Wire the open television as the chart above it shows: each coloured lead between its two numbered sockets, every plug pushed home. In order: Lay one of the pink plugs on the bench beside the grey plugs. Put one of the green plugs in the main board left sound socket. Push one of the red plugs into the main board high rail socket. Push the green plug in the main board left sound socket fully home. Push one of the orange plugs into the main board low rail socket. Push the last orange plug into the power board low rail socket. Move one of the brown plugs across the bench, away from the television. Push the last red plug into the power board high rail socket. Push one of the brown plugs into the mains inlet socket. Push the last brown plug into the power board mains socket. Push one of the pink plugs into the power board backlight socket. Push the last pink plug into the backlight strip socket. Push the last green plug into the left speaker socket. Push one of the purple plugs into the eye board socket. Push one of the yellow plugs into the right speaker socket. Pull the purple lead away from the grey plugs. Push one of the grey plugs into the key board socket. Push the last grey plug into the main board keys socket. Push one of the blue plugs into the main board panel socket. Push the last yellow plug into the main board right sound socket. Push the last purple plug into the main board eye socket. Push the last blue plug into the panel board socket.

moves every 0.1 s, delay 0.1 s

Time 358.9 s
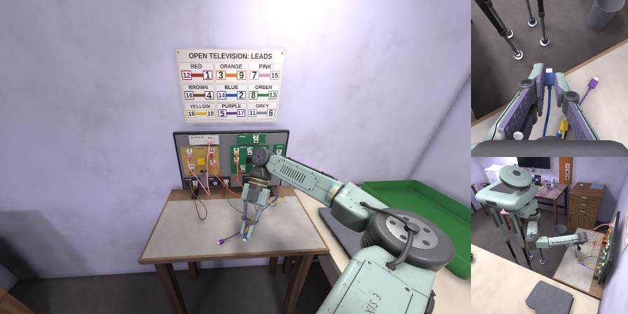C527 R510612339475581447410500543013e572565294 E497527

hold
hold
hold
hold
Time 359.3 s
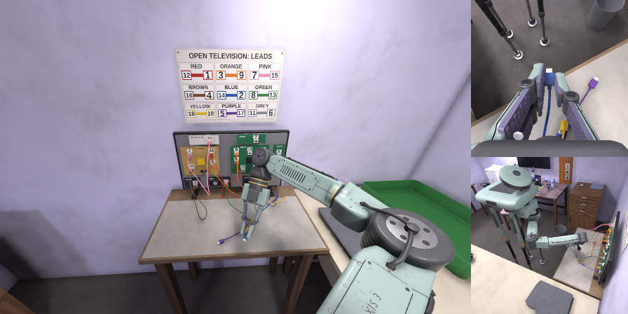C527 R510612339475581447410500543013e572565294 E497527

hold
hold
hold
R502496503500506500500
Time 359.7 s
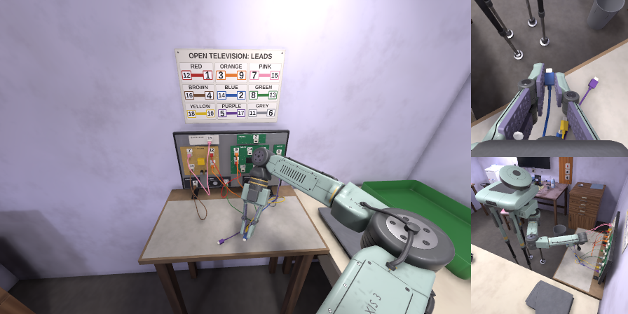C527 R510612339475581447410500543013e572565294 E497527

R504491508500514500500e504494492
R508483515499524500500e506489486
R511477521498534501500e509487479
R513474525498540502500e511488474
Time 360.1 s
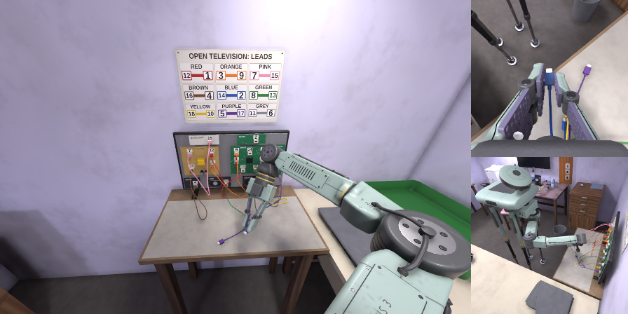C527 R512607343462580454424501565013e574563291 E497527

R513472526499542502500e514498472
R512471526499542502500e516510473
R511472526499543503500e515510472
R508473526499543503500e512505473
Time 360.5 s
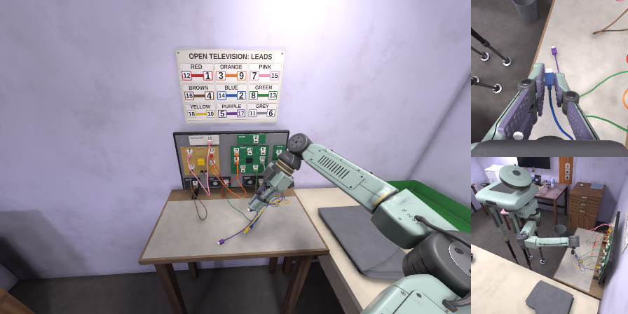C527 R518596354440578483475501597013e579562280 E497527

R506471527500544503500e509496472
R503471526500542503500e506492474
R503471527501543503500e503486475
R502475528501543503500e500482479
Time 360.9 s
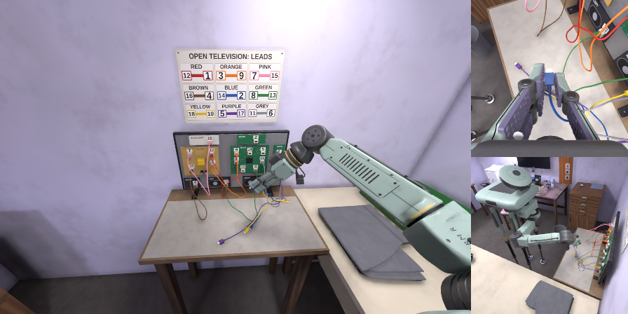C527 R520583366439576523538502593013e583560269 E497527

R501479530502543503500e496480487
R498485533502542502500e493479497
R497491536502542502500e489479509
R495493538503541501500e486481523
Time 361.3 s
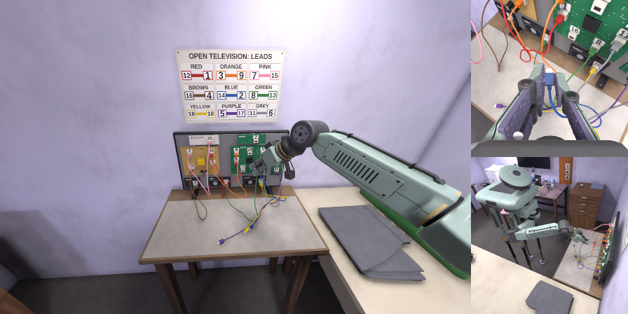C527 R520575379462573557584503553013e581553264 E497527

R494495538503538501500e484490535
R495496537503529500500e485500541
R496498534502519500500e486509541
R498500526501509499500e490512532
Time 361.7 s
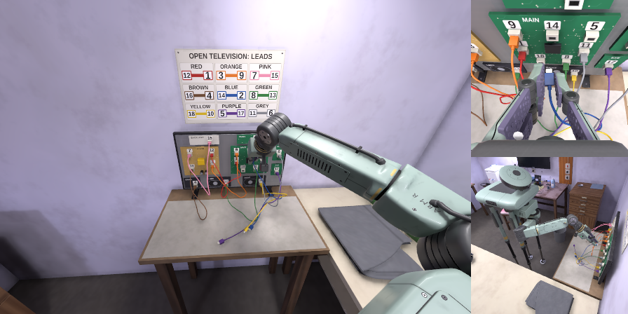C527 R519573395491570571600504508013e576548277 E497527

R499502516500503499500e495511520
R500501508e498507510
hold
hold
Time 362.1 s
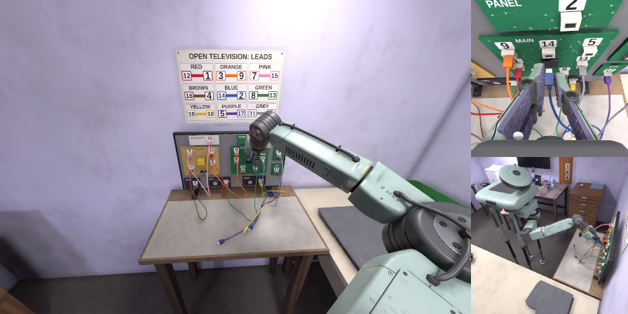C527 R518573401495570571600504503013e573553286 E497527

hold
hold
hold
hold
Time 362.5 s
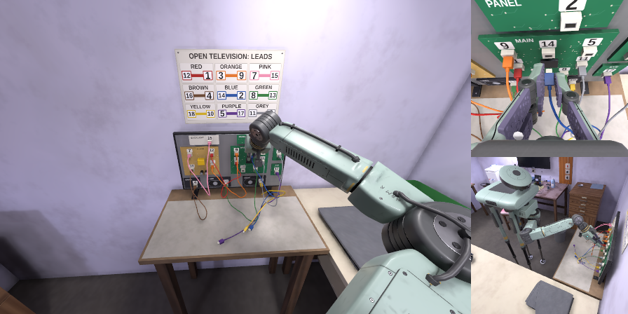C527 R518573401495570571600504503013e573553286 E497527

hold
hold
hold
hold
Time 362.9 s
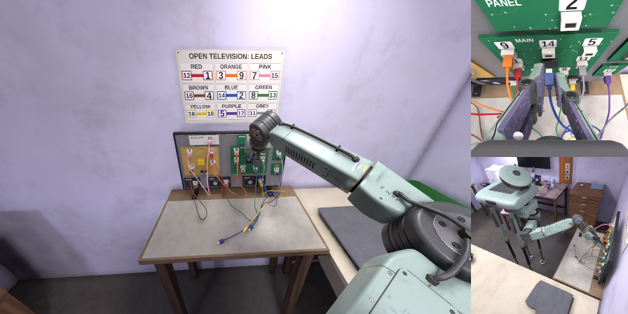C527 R518573401495570571600503503013e573553286 E497527

hold
hold
hold
hold
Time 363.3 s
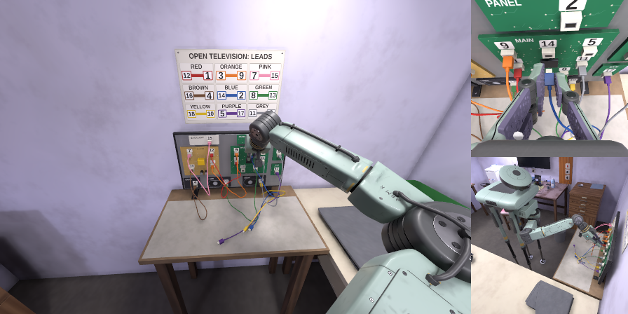C527 R518573401495570571600503503013e573553286 E497527

hold
hold
hold
R499500502
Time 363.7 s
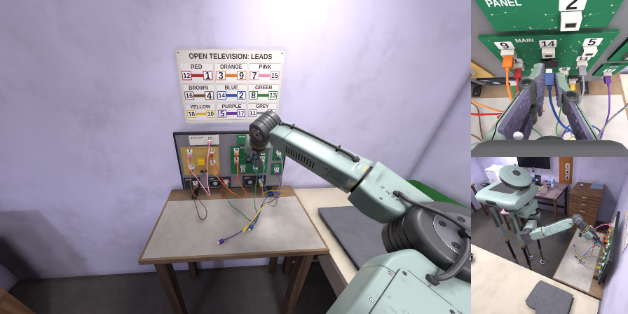C527 R518573401495570571600503503013e573553286 E497527

R499500504
R499501505501501500500
R499501506
R499500506
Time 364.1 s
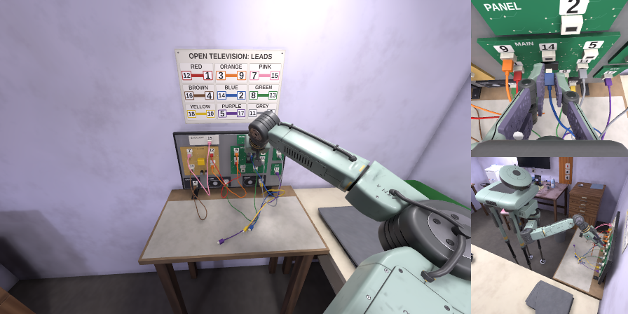C527 R518574402496570572600503503013e572553287 E497527

R500499506
R500500506
R500500506
R499500505
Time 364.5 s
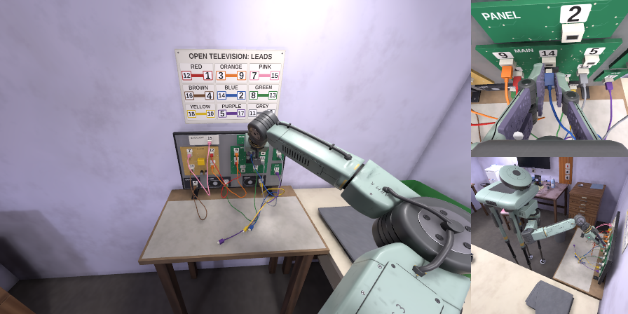C527 R518573405496570572600504502013e571553289 E497527

R500500505
R500500505
R500500505
R500500505
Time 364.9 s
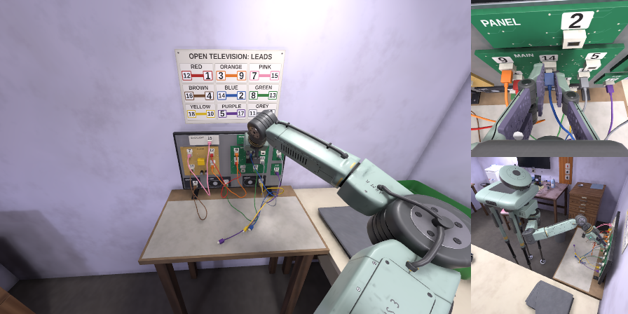C527 R518573407496570571600503503013e570554291 E497527

R500501505503500500500
R499501506504500500500
R499501506505500500500
R499501507505500500500
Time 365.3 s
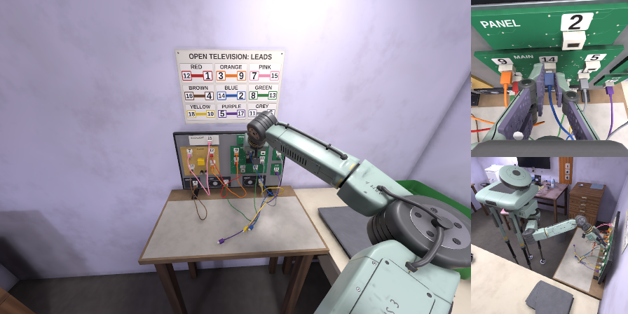C527 R518573407496568573600503502013e570554291 E497527

R500502508e500501500
R500502507e499499501
R499502508
R499502509
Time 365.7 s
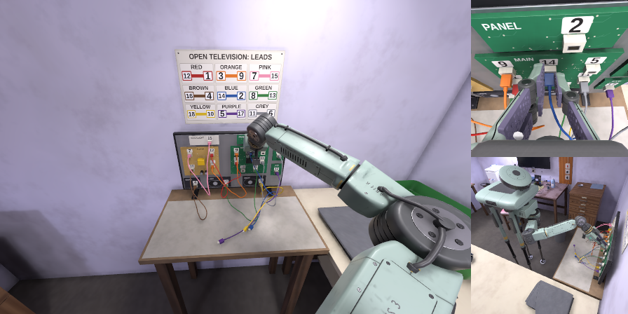C527 R518573409496566575600503503013e571554291 E497527

R499503510
R499503511
R499504511
R499503510
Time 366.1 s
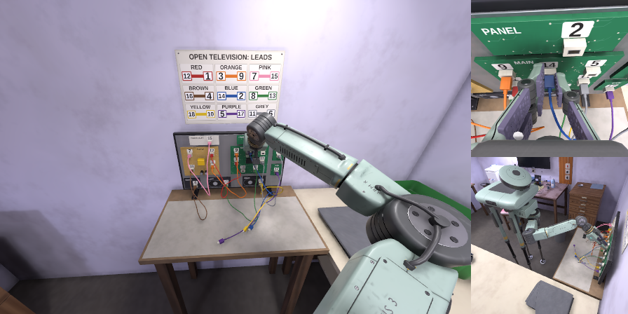C527 R518573410496567575600503503013e570554292 E497527

R500502501501500500500
hold
hold
R499502502
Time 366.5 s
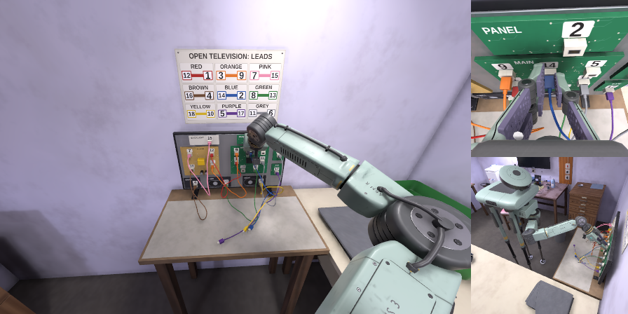C527 R518573409496566575600502503013e571554291 E497527

hold
hold
R500501500
hold
hold
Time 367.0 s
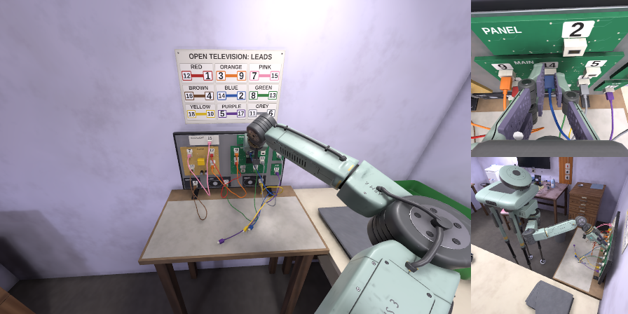C527 R518573409496566575600502503013e571554291 E497527

hold
R500500500500500500500
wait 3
R500500500500500500510
R500500500500500500509
hold
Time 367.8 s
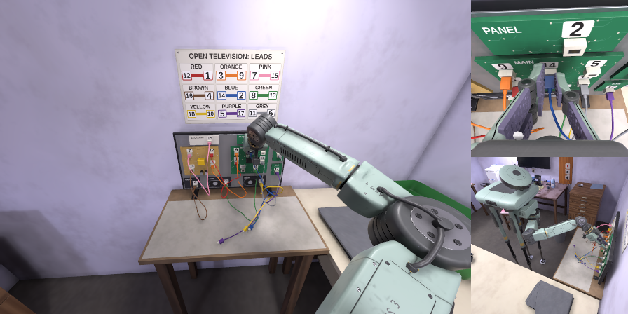C527 R518573409496566575600502503014e571554291 E497527

hold
R500500500
R500500495
R500501489500500501500
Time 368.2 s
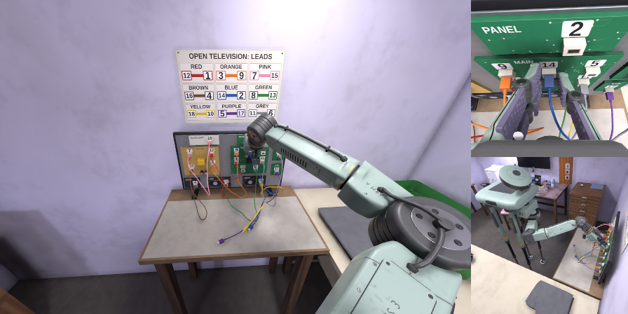C527 R518573409496566575600502503022e571554291 E497527

R501500476
R502500463e514497472
R503502452e517497463
R503506447e519502459
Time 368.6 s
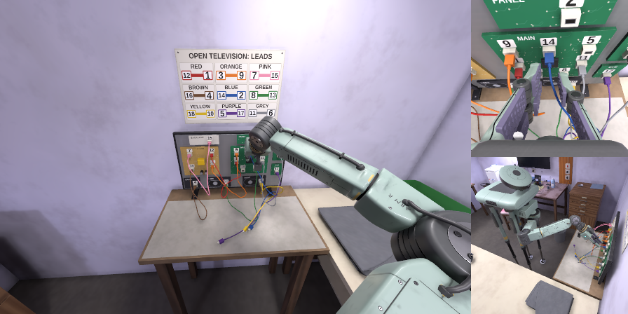C527 R518573397496565576600503503022e575554283 E497527

R502510447499496500500e519510459
R501513452497489500500e518518461
R500516464496478499500e517531470
R499519474494468498500
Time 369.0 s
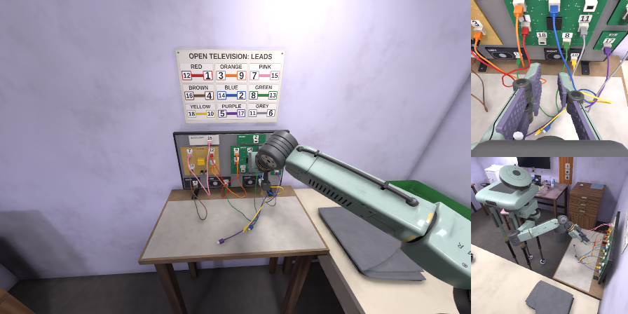C527 R519578376488567574599503513022e583558266 E497527

R498522481493461497500
R496523484494459496500
R495523485495457495500e499536519
R494523485495456494500
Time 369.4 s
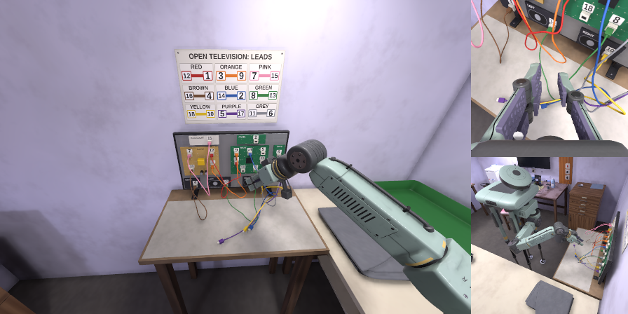C527 R518587367457573552578501563022e587577264 E497527

R494523486495456494500
R494523486496457493500e489512534
R494525489498457492500
R493526493500457492500e484503537
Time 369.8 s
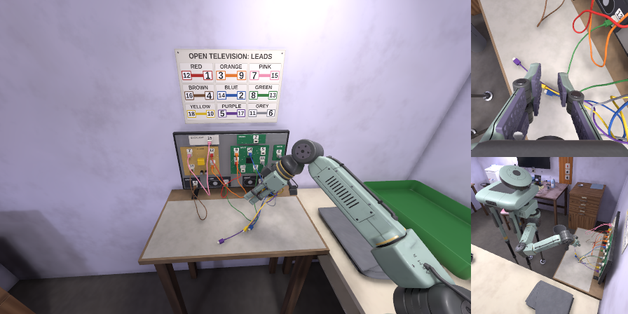C527 R516596361443580515526501597022e584586276 E497527

R493528497501457492500e481502539
R494528500502457492500e481491537
R494529500503458492500
R494529500504459493500e483469524
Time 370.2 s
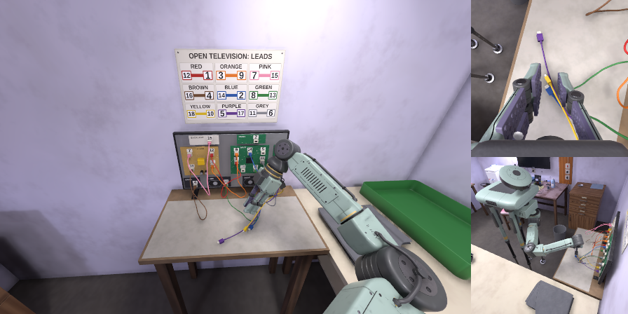C527 R513608360453586483464499593022e577586291 E497527

R494530500504463494500e486469518
R498526500504472495500e489480513
R498522500503483497500e493491508
R499516500502491499500e497494503
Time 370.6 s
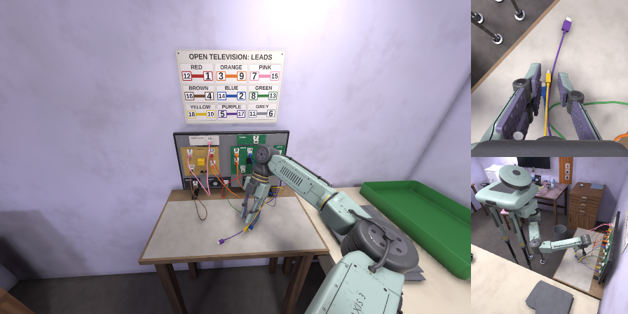C527 R511620360472591469425499566022e571577300 E497527

R500507500e499497501
R500502500
hold
hold
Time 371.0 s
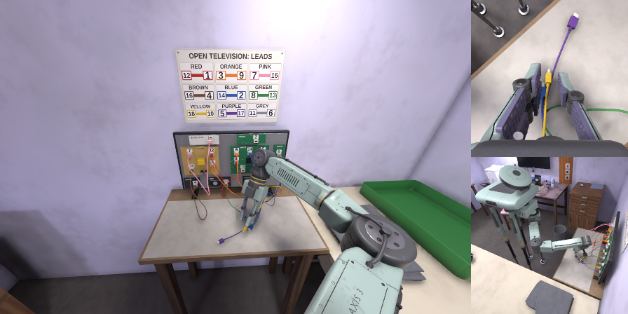C527 R511623360474591468422499562022e570575300 E497527

hold
hold
hold
hold
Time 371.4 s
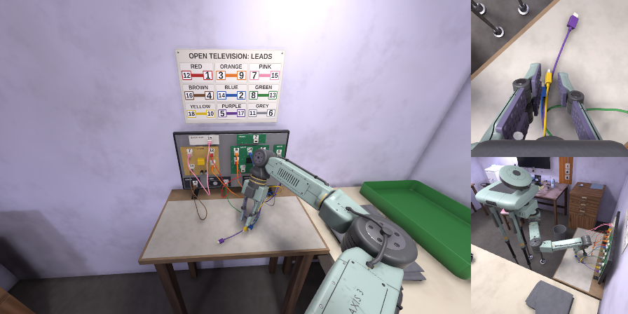C527 R511623360473591469422499562022e570575300 E497527

hold
hold
hold
hold
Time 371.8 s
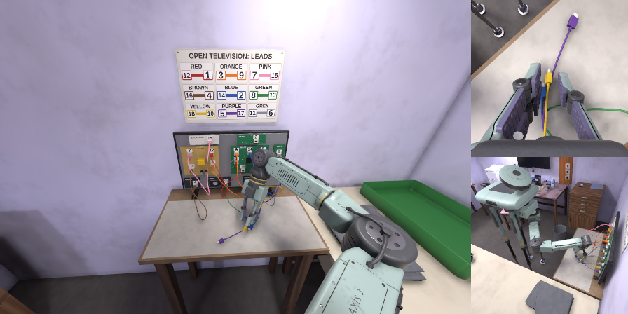C527 R511623360473591469422499562022e570575300 E497527

R498499498503501496500
R496498496506503491500
R492496492510504483500
R489496490513505477500e495464496
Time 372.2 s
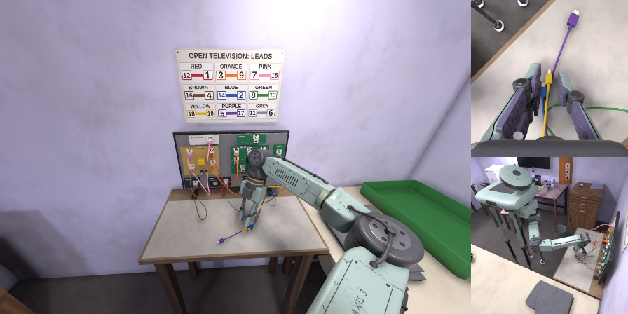C527 R510622359481595475424502565022e570573299 E497527

R488497489515505475500e489460500
R489498491514504477500e485464504
R492501494509503484500e486476506
R495503497505502491500
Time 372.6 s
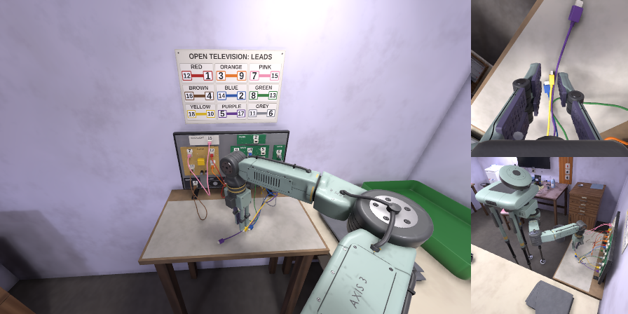C527 R505621355514599495431513571022e566558299 E497527

R498502498502501496500
R500500499
hold
hold
R503502503493501507496
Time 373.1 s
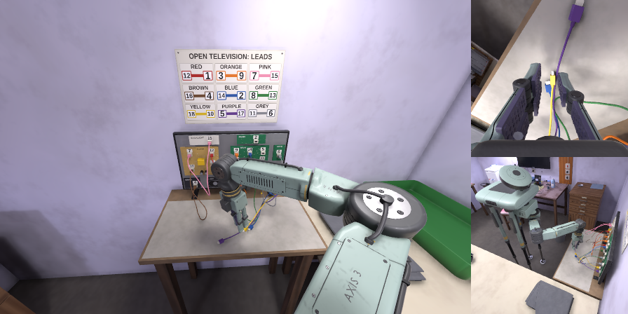C527 R505622354520598497433515572022e564555301 E497527

R506505506485502516500
R510508510479504523500
R512510511476504527500e506542507
R512511510476504527500e500542511
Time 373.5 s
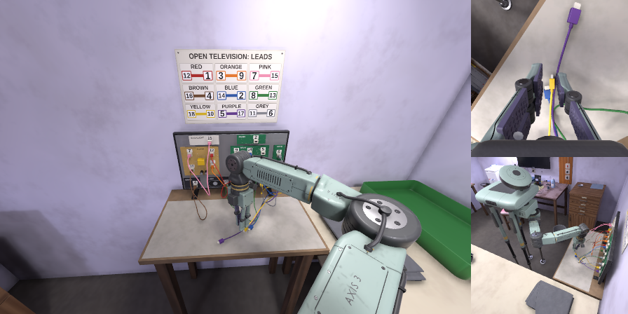C527 R507624357500598479432515572018e567565302 E497527

R511513509478503524500e495539513
R506514505487502514500
R502513502495501506500
R499508500499500501500
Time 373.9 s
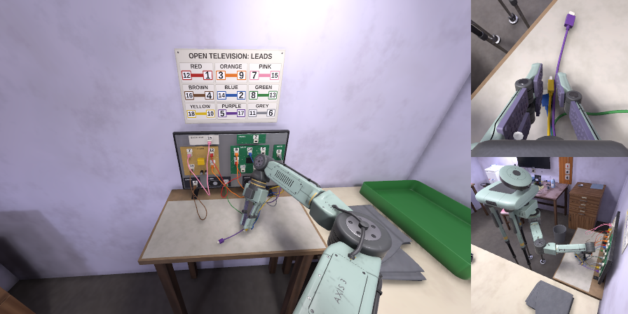C527 R511629360468582453431513571018e566580306 E497527

R500504500500500500482
R500501500500500499500
hold
hold
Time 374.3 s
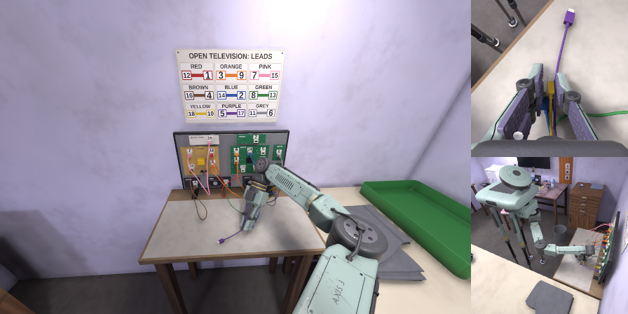C527 R511631360467581452430513571014e566582306 E497527

hold
hold
R500498500
R501491500
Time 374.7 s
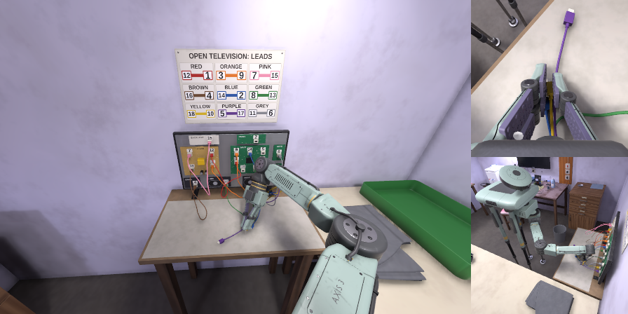C527 R511631360467581452430514571007e565581306 E497527

R501484501e499486500
R501481501e498475499
R500481501e497480501
R500489501e498492501
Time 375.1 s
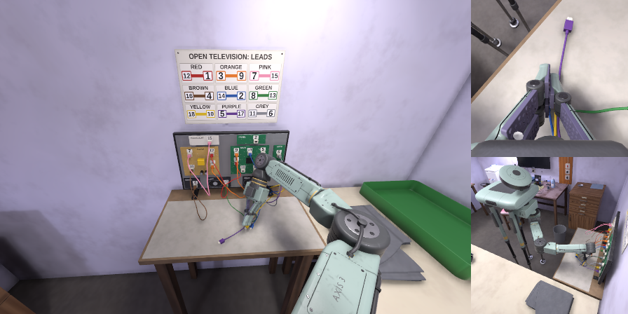C527 R511626360467581452430514571000e565576306 E497527

R500496501e499499501
hold
hold
hold
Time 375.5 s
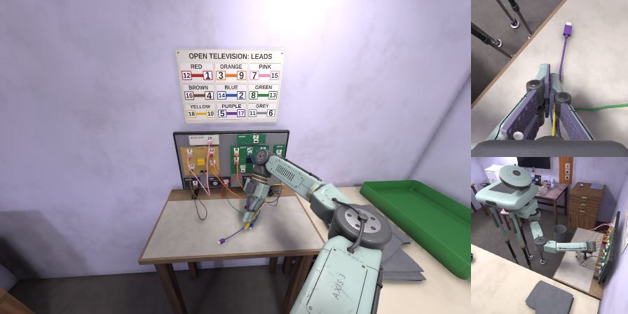C527 R511622361467581452430514571000e565574306 E497527

hold
hold
hold
hold
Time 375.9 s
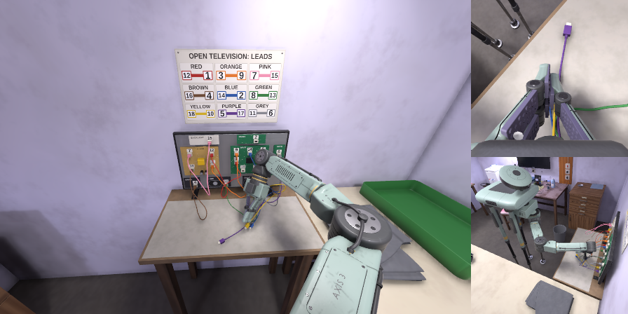C527 R511622361467581452430514571000e565574306 E497527

hold
hold
hold
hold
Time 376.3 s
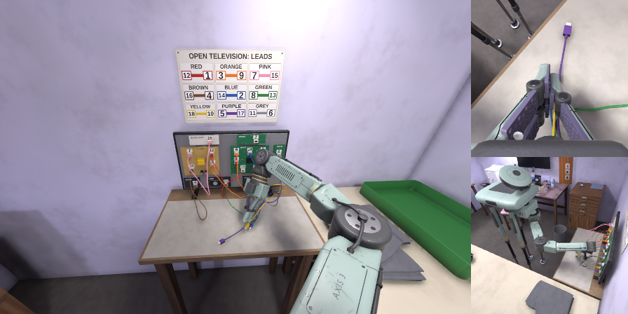C527 R511622361467581452430514571000e565574306 E497527

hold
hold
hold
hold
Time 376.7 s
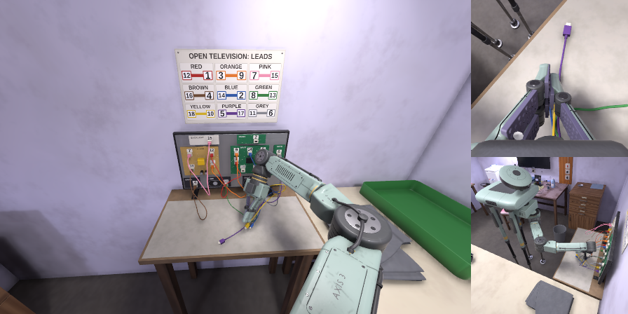C527 R511622361467581452430514571000e565574306 E497527

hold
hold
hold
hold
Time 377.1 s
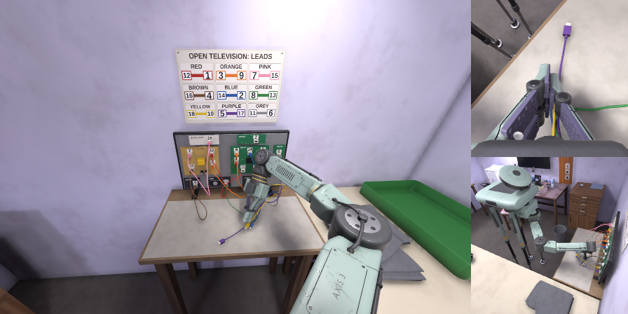C527 R511622361467581452430514571000e565574306 E497527

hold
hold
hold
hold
